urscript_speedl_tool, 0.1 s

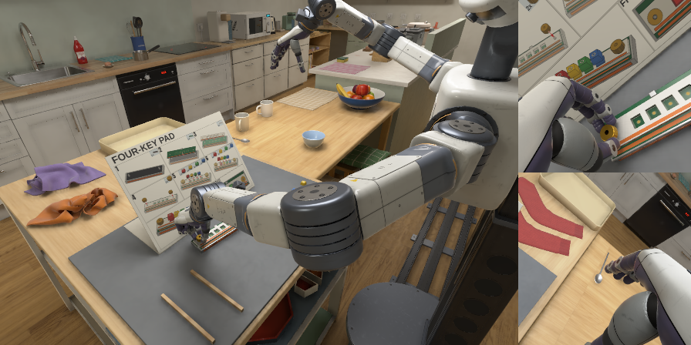R 93 232 1065, 0 100 0, -83 0 56, 96, tips 15 -12 123, 21 106 124, 4 106 125, -13 107 122, -28 104 102. L -182 586 604, 0 100 0, 71 0 -71, 12, tips 16 -34 124, 24 -62 125, 6 -62 125, -10 -41 59, -22 -41 53. Base. Camera 633, -1 53 85, 100 3 0

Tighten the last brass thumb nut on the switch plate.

speedl(in_tool([0.000, 0.000, 0.000, 0.00, 0.00, 0.00]), a=5) # right
rq_move(0) # right
set_thumb([0.000, 0.000, 0.000]) # right
set_index([0.000, 0.000, 0.000]) # right
set_middle([0.000, 0.000, 0.000]) # right
set_ring([0.000, 0.000, 0.000]) # right
set_little([0.000, 0.000, 0.000]) # right
speedl(in_tool([0.000, 0.000, 0.000, 0.00, -0.01, 0.05]), a=5) # left
rq_move(255) # left
set_thumb([0.000, 0.000, 0.000]) # left
set_index([-0.004, -0.011, 0.005]) # left
set_middle([0.000, 0.000, 0.000]) # left
set_ring([0.001, -0.001, -0.013]) # left
set_little([0.000, 0.000, 0.000]) # left
set_base([0.000, 0.000, 0.00])
